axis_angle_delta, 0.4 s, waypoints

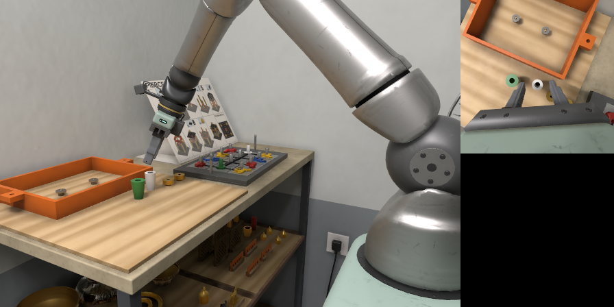R 655 -145 97, 35 19 -92, 48 -88 0, 50. Base. Camera 52 559 328, 46 -86 -24, -88 -47 1

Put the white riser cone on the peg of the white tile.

position: 0.2 0.2 -4.1; rotation: 0.51 -0.35 -0.79 0.9
base: 0.0 0.0 0.0
